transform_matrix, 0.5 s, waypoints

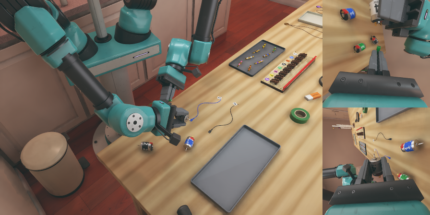R 663 35 874, 1 89 -46, 28 -44 -85, 27. L 555 41 863, 60 -66 -45, -18 -67 72, 3. Camera 1091 -230 1445, -63 29 -72, 48 88 -6
right matrix: 0.959 0.284 0.005 0.663 0.125 -0.438 0.890 0.035 0.255 -0.853 -0.456 0.874; gripper: 0.027
left matrix: 0.776 -0.183 0.604 0.555 0.353 -0.667 -0.656 0.041 0.523 0.722 -0.453 0.863; gripper: 0.003

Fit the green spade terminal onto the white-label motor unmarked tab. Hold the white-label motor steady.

right matrix: 0.938 0.283 -0.198 0.647 0.267 -0.232 0.935 0.048 0.219 -0.930 -0.294 0.879; gripper: 0.001
left matrix: 0.782 -0.082 0.618 0.552 0.544 -0.392 -0.741 0.026 0.303 0.916 -0.262 0.869; gripper: 0.000
